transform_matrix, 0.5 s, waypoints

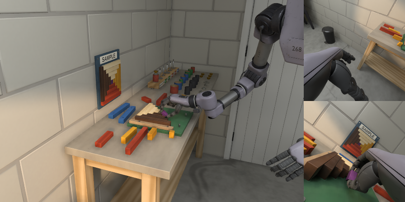R 353 -493 888, 41 -45 -80, 53 -60 60, 26, tips 15 25 124, 22 65 125, 5 66 125, -12 43 56, -28 40 51. L 236 68 930, -19 -63 -75, -96 -5 28, 96, tips 15 12 123, 26 -105 124, 5 -106 125, -16 -106 122, -40 -102 103. Base. Camera 955 485 1387, -44 -82 -36, -88 47 2
right matrix: 0.747 0.527 0.405 0.353 0.665 -0.598 -0.447 -0.493 0.007 0.604 -0.797 0.888; gripper: 0.026; thumb: 0.015 0.025 0.124; index: 0.022 0.065 0.125; middle: 0.005 0.066 0.125; ring: -0.012 0.043 0.056; little: -0.028 0.040 0.051
left matrix: 0.221 -0.957 -0.187 0.236 -0.772 -0.055 -0.634 0.068 0.596 0.285 -0.751 0.930; gripper: 0.096; thumb: 0.015 0.012 0.123; index: 0.026 -0.105 0.124; middle: 0.005 -0.106 0.125; ring: -0.016 -0.106 0.122; little: -0.040 -0.102 0.103
base: 0.000 0.000 0.000

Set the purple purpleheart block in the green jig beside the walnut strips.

right matrix: 0.746 0.528 0.405 0.353 0.665 -0.598 -0.447 -0.495 0.006 0.603 -0.798 0.887; gripper: 0.011; thumb: 0.016 0.036 0.122; index: 0.021 0.058 0.123; middle: 0.005 0.061 0.123; little: -0.027 0.039 0.051
left matrix: 0.221 -0.957 -0.187 0.236 -0.772 -0.054 -0.634 0.068 0.596 0.285 -0.750 0.930
